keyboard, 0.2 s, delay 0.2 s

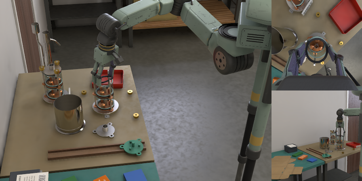R -130 868 1355, -12 99 11, 67 0 74, 70. Base. Camera 1026, 0 57 82, 100 0 0

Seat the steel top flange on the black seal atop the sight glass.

> f1 k2 l2
